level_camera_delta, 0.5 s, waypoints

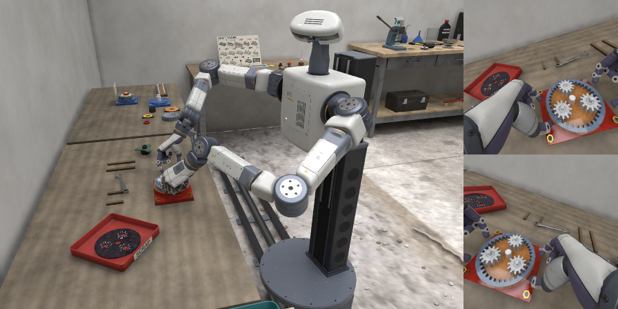R -249 647 1215, 12 93 -35, -98 5 -19, 31, tips 15 15 124, 15 79 125, 6 43 74, -10 40 66, -21 39 60. L -207 647 1067, -9 93 37, 93 -5 35, 31, tips 15 -15 125, 15 -79 126, 6 -43 74, -9 -40 66, -21 -39 60. Base. Camera 705, 0 44 90, 100 1 0

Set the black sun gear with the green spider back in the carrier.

R500458500500500500501t500500500i500500500m500500500r500500500l501500500 L500458500500500500501t500501500i500500500m500500500r500500500l500500500 B500500500
